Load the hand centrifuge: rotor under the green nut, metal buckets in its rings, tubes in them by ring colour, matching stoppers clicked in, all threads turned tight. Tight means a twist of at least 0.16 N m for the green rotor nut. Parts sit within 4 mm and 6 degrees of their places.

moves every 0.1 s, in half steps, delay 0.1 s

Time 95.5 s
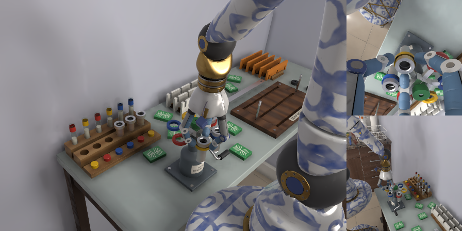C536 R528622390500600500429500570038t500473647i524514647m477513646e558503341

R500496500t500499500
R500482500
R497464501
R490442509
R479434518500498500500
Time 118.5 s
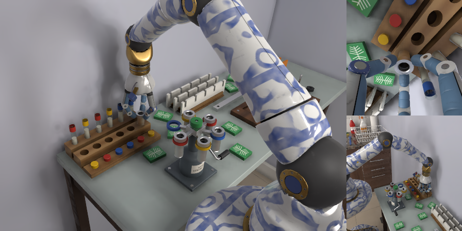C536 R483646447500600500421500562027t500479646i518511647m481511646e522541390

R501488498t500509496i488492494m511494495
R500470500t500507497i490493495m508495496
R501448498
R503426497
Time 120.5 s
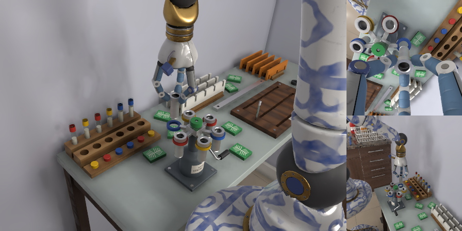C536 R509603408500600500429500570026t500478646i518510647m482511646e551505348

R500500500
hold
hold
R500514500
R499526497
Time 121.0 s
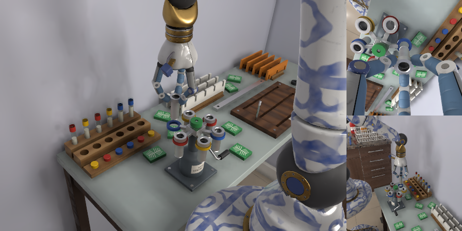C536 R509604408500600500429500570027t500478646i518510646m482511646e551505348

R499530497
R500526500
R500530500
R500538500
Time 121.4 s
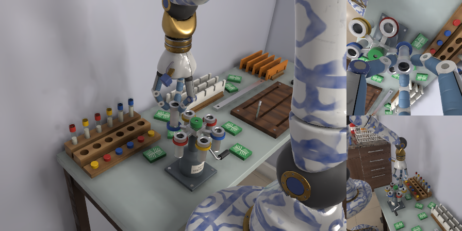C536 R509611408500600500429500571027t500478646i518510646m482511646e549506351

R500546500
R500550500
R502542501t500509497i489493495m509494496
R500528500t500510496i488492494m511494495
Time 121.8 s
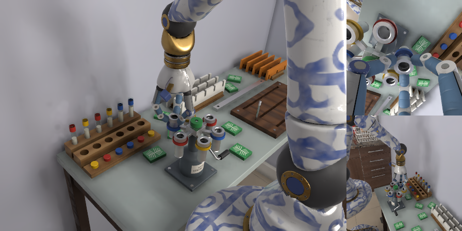C536 R509621408501600500429500571027t500478646i518510646m482510646e545508355

R500514500t500509497i489493495m509495496
Rt500508497i491493496m508495497
hold
hold
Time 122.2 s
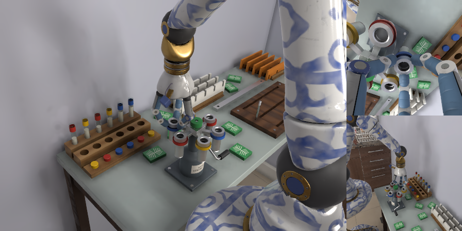C536 R509622408500600500429500571027t500478647i518510647m482510646e545508356

Rt500504499i495497498m504498499
Rt500501500i499500500m500500499
Rt500499500i501501500m499500500
Rt500499500m498501500
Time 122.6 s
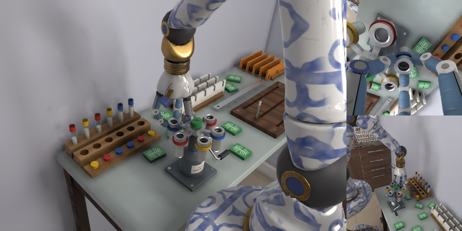C536 R509622408500600500429500571028t500477647i519510647m481511646e545508356

Rt500498499i502501499m498501500
Rt500497499i502501499m497502500
Rt500496500i503502500m497502500
Rt500497500i504502500
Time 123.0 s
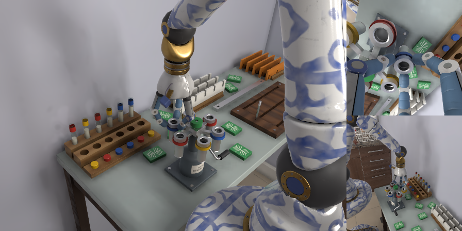C536 R509623408500600500429500571033t500474646i521511646m479512646e545508356

Ri503502500m498501501
Rm498501501
R500490500
R500470500
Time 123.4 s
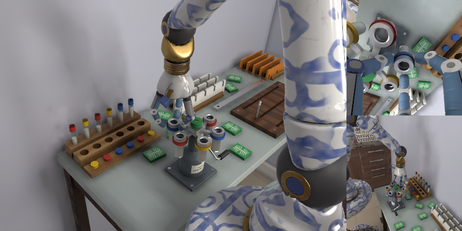C536 R509622408500600500429500571039t500472646i524513646m477513646e545508356

R491448501
R473428505
R445440510
R416470514
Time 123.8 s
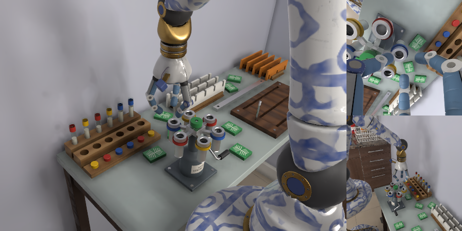C536 R505611409500600501429500571040t500472646i525514646m476514647e547506352

R397502519
R391520519499500502500
R391528517
R391530517
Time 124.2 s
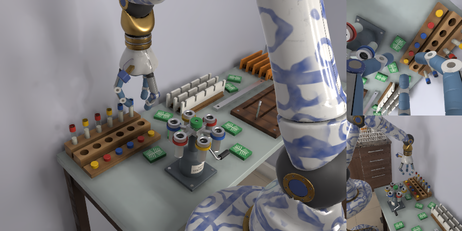C536 R484611412501600500429501571040t500472646i525514646m476514647e537511359

R389532516
R389532518
R391530519
R393530518
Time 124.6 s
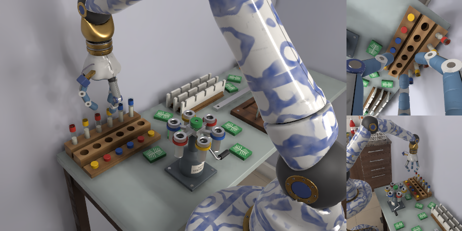C536 R461617415501600499429501570040t500472646i525514646m476514647e521522367

R398530517
R406530516
R429530512
R461528507
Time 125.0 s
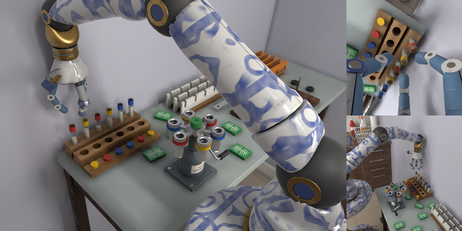C536 R441623418501600499429501570040t500472646i525514646m476514647e507539373

R486522503
R495514502
R497508501
hold
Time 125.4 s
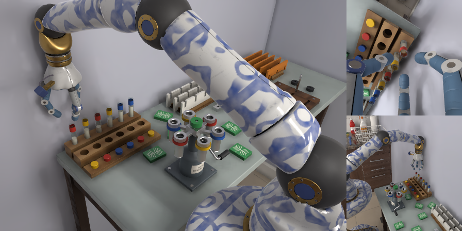C536 R437628419500600500429500570040t500472646i525514646m476514647e503546374

hold
hold
R503514499t500505500i496498500m504498500
R503528497
R503538497i496498500m504498500
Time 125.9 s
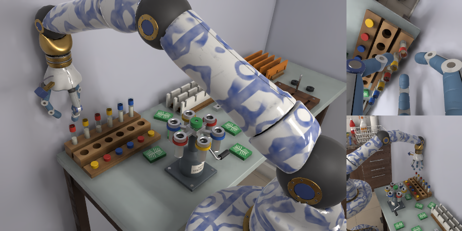C536 R438630419500600500429500570036t500474646i523513646m477513647e503546374

R503540497m502499499
R503536499t500505498i494497497m507496497
R500528500t500501500i499500500m501499500
R500514500t500504499i495497498m505497498
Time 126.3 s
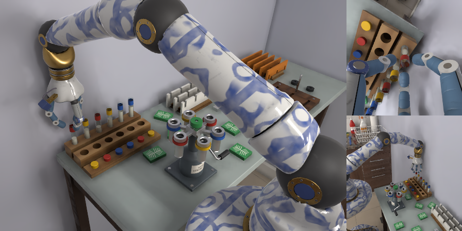C536 R438637418500600500429500570028t500478646i520511646m481511646e502548375

Rt500507498i491495497m508495497
Rt500499500i500500501m500500501
Rt500496501i504502502m495503502
R500500500t500496502i504503503m496503503
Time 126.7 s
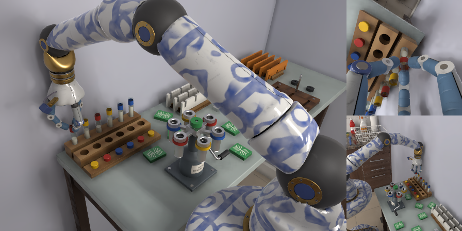C536 R438639418500600500429500570018t500482645i515508645m486508645e501549375

Rt500502501i498499501m502499501
Rm503498501
Rt500505500i496497500m504497500
Rt500505500i496497500m505497500
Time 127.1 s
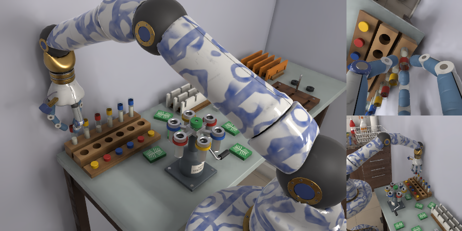C536 R438639418500600500429500570021t500481646i516509647m485509647e501549375

Ri496498500m505497500
Rt500505500i495498500m505497500
Rt500502499i496498498m504498498
Rt500505497i492495495m508495495
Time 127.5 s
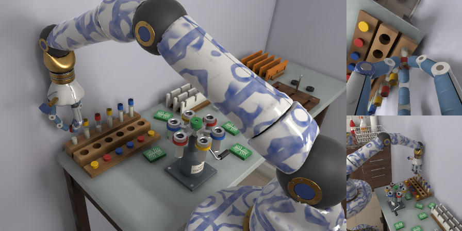C536 R438639418500600500429500570014t500485647i513508648m488507648e501549375

Rt500508495i489493492m512493492
Rm511494493
R500486500i490494494
R500466500m510495494
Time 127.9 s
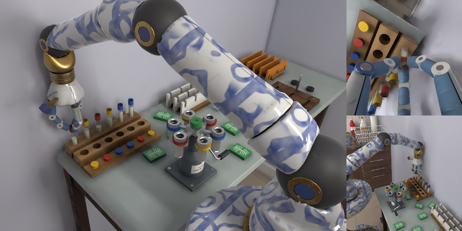C536 R438639418500600500429500570012t500485646i512507646m489506646e501549375

R502440501
R504418500
R520406499
R541406498
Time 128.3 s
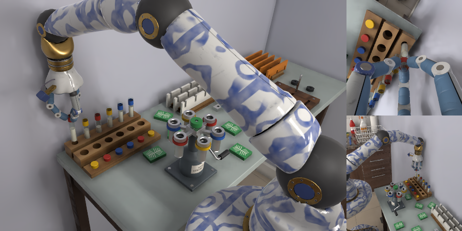C536 R438627418500600500429500570012t500485646i512507646m489506646e504544374

R568422495
R589444495
R602460495
R606468495
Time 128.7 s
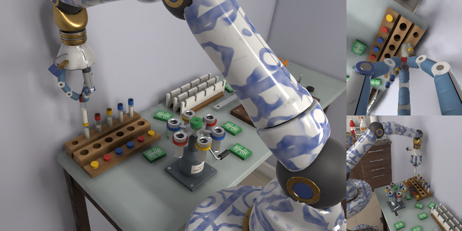C536 R454610418499600500429499570012t500485646i512507646m489506646e518525368

R609474494
R609476494
R610474496
R608474495
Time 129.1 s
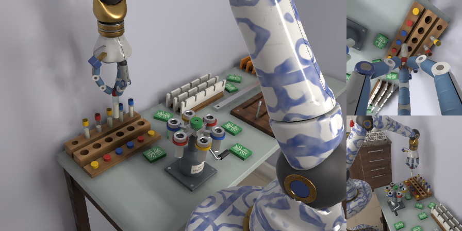C536 R473605417499600500429499570012t500485646i512507646m489506646e530516364

R609474494
R609474494
R610474496
R610476496
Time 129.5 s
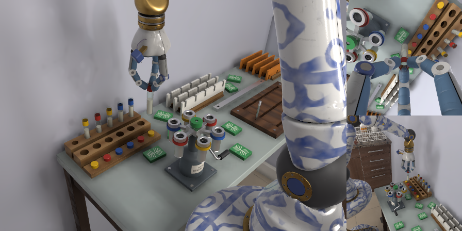C536 R499599416499600500429499570012t500485646i512507646m489506646e547507354

R608476495
R608474495
R602478495i491493495m509494495
R591482496
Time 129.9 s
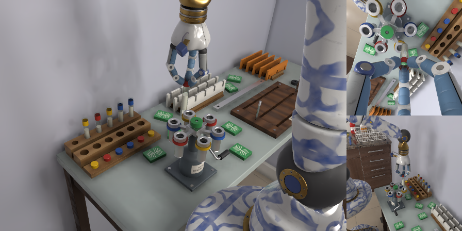C536 R519594415499600501429499570012t500485646i512507646m489506646e555504347

R565494497
R535510498499500497500
R515516501
R506512502
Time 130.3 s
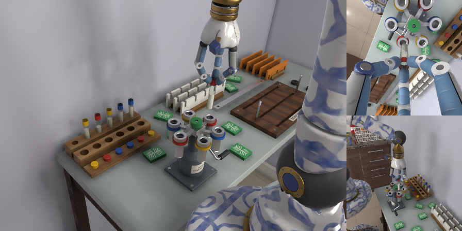C536 R533593414499600500429499570012t500485646i512506646m489506646e559503342

hold
hold
hold
R498512499
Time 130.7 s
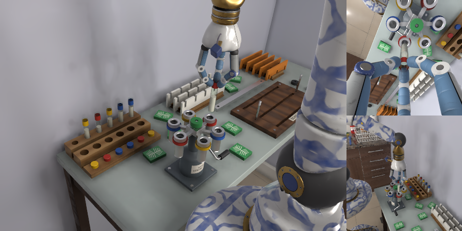C536 R534595415500600500429500570012t500485646i512506646m489506646e559503343

R497524501
R499528502
R500528500
R500534500
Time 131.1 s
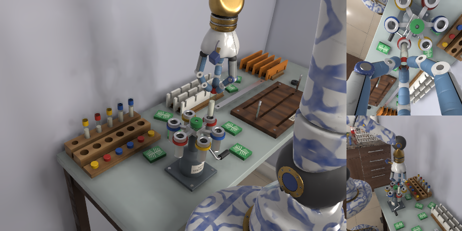C536 R533599415500600500429500570012t500485646i512506646m489506646e558503345

R500542500
R500550500
R500552500
R500542500
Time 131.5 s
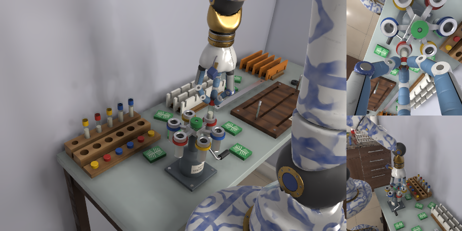C536 R533609415500600500429500571012t500485646i512506646m489506646e556504348

R500530500
R501516498
hold
hold
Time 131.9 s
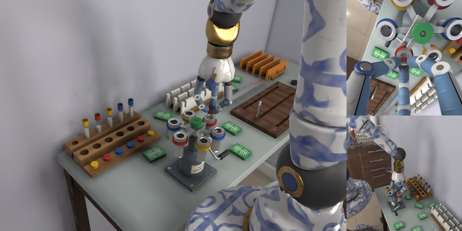C536 R533615415500600500429500571012t500485646i512506646m489506646e554505352

Ri491494495m509495495
Rt500504498i496497498m504498498
Rt500499500i500500501m500500501
Ri501500500m499500500
Rt500498500i502501500m499501500
Rt500498500i502501499m498501499
Rt500497500i503502500m497502500
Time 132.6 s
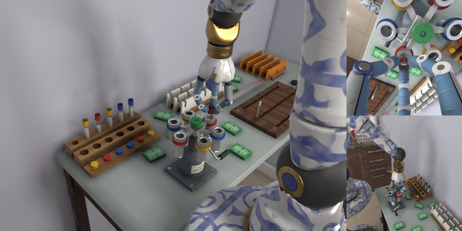C536 R533614415500600500429500571017t500483646i514508646m487507647e554505352

Rt500496500i504503500m494504500
Ri504503500m495503500
Ri503502500
Rt500499500
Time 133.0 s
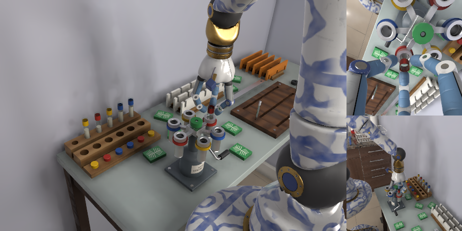C536 R533615415500600500429500571026t500479646i518510646m482510646e554505352

R500486500
R499468502
R493446502
R480428503
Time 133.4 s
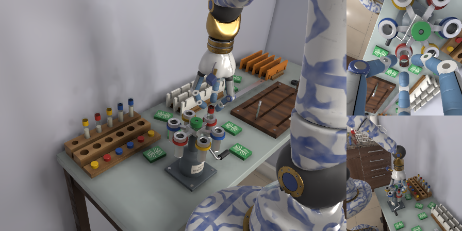C536 R533610415500600500429500571027t500478646i519511646m481511646e555505350

R453436506
R421462511
R400496516
R394518516
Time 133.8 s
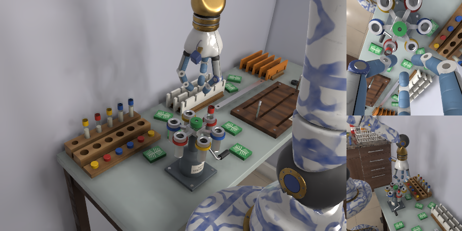C536 R521599416500600500429500570028t500478646i519511646m481511646e555504348

R394528514
R394530514
R392532515
R394534514
